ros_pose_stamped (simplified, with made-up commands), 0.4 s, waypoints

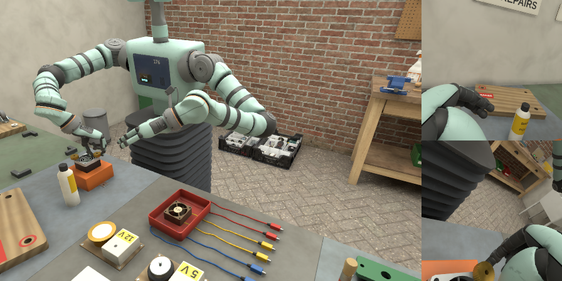R 429 34 100, 1 -1 -100, -72 69 -1, 9, tips 12 25 104, 13 56 105, 6 37 58. L 435 228 219, 1 -82 -58, -100 -1 0, 73, tips 13 4 105, 18 -82 106, 4 -82 105. Base. Camera 889 740 544, -78 -44 -45, -50 86 3
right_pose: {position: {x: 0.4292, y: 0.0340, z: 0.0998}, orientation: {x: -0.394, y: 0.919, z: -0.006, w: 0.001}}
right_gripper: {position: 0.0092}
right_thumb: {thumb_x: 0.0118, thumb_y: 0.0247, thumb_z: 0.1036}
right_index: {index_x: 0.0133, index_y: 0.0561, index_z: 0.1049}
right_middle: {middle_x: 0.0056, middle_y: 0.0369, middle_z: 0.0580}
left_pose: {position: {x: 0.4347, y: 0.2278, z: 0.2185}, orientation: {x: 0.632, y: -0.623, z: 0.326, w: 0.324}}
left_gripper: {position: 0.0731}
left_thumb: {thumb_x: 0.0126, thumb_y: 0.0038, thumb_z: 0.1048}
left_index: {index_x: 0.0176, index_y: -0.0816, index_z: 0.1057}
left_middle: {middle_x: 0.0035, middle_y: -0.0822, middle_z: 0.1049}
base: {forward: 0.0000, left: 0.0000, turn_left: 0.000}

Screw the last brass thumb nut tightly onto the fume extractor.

right_pose: {position: {x: 0.4299, y: 0.0335, z: 0.1001}, orientation: {x: -0.002, y: 1.000, z: -0.004, w: 0.003}}
right_gripper: {position: 0.0000}
right_thumb: {thumb_x: 0.0146, thumb_y: 0.0396, thumb_z: 0.0986}
right_index: {index_x: 0.0153, index_y: 0.0411, index_z: 0.1000}
right_middle: {middle_x: 0.0056, middle_y: 0.0369, middle_z: 0.0550}
left_pose: {position: {x: 0.4344, y: 0.2279, z: 0.2185}, orientation: {x: 0.633, y: -0.623, z: 0.326, w: 0.324}}
left_thumb: {thumb_x: 0.0127, thumb_y: 0.0038, thumb_z: 0.1048}
left_index: {index_x: 0.0176, index_y: -0.0823, index_z: 0.1052}
left_middle: {middle_x: 0.0036, middle_y: -0.0820, middle_z: 0.1049}
